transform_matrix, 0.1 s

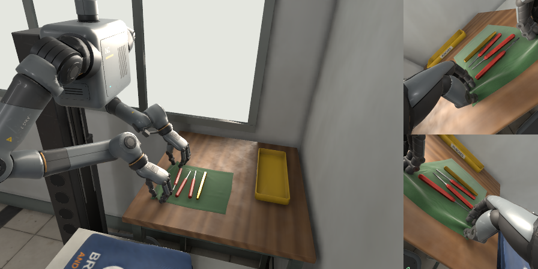R 301 -160 17, 0 -1 -100, 100 -6 0, 16, tips 16 29 123, 25 62 125, 6 62 124, -14 63 121. L 328 42 17, -1 0 -100, -98 21 1, 15, tips 17 -30 124, 25 -62 124, 6 -61 124, -14 -61 121. Base. Camera 495 -880 651, -7 88 -47, 99 10 5
right matrix: 0.058 0.998 -0.001 0.301 0.998 -0.058 -0.007 -0.160 -0.007 -0.001 -1.000 0.017; gripper: 0.016; thumb: 0.016 0.029 0.123; index: 0.025 0.062 0.125; middle: 0.006 0.062 0.124; ring: -0.014 0.063 0.121
left matrix: -0.214 -0.977 -0.005 0.328 -0.977 0.214 0.002 0.042 0.000 0.005 -1.000 0.017; gripper: 0.015; thumb: 0.017 -0.030 0.124; index: 0.025 -0.062 0.124; middle: 0.006 -0.061 0.124; ring: -0.014 -0.061 0.121
base: 0.000 0.000 0.000

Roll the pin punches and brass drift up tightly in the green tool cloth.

right matrix: 0.060 0.998 -0.001 0.304 0.998 -0.060 -0.009 -0.162 -0.009 0.000 -1.000 0.015; gripper: 0.009; thumb: 0.016 0.033 0.123; index: 0.025 0.057 0.125; middle: 0.006 0.058 0.124; ring: -0.014 0.059 0.121
left matrix: -0.214 -0.977 -0.005 0.332 -0.977 0.214 0.003 0.041 -0.002 0.006 -1.000 0.014; gripper: 0.006; thumb: 0.016 -0.035 0.124; index: 0.025 -0.058 0.124; middle: 0.006 -0.056 0.124; ring: -0.014 -0.056 0.121
